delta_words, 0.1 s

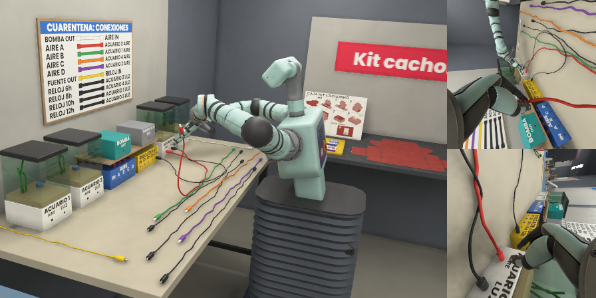R -196 603 1951, -62 75 23, -36 0 -93, 9, tips 13 24 104, 13 54 105, 6 36 62. L -125 434 1505, -64 76 11, -17 -1 -98, 0, tips 12 -32 104, 14 -45 105, 6 -38 53. Base. Camera 1501, 2 30 95, 100 -7 0

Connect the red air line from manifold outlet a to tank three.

R right 0 open 1t500499500i500500500m500500500 L right 6 up 2 ccw 1 tipright 1t502488496i502511496m500500500
